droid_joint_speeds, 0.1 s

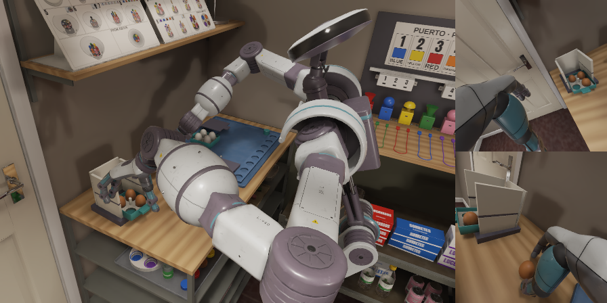R joints 120 43 -128 107 41 -27 83, 717 -96 54, -4 22 -97, 94 33 4, 37, tips 22 18 153, 22 97 154, 9 54 92. L joints 82 94 -53 133 70 -64 45, 547 417 304, 1 0 -100, -100 -1 -1, 119, tips 22 14 152, 30 -130 154, 6 -130 154. Torso joints 476. Base. Camera 93 1073 931, 23 -83 -51, -95 -29 5

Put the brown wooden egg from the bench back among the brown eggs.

[-0.05, -0.02, 0.03, -0.02, -0.03, -0.02, 0.02, 0.70, 0.000, 0.020, 0.000, 0.004, -0.016, 0.000, 0.000, 0.000, 0.000, 0.00, 0.00, 0.00, 0.00, 0.00, 0.00, 0.00, 0.00, 0.000, 0.000, 0.000, 0.000, 0.000, 0.000, 0.000, 0.000, 0.000, 0.000, 0.000, 0.000, 0.00]
